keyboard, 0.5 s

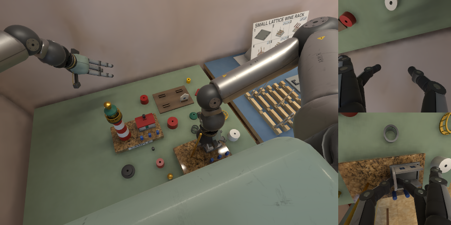R 164 650 255, 13 99 5, 92 -14 36, 0, tips 0 -9 145, 23 85 143, 0 8 146, -23 79 145. L -361 501 549, 4 83 56, -100 2 4, 61, tips 0 40 145, 23 -98 133, 0 -39 147, -23 -96 135. Base. Head -21 57. Camera 1532, 0 84 54, 100 0 0

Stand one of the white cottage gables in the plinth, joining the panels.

R> r8 z14 thumb 0 -9 0 index 0 7 -5 middle 0 10 1 ring 0 10 -6 L> x1
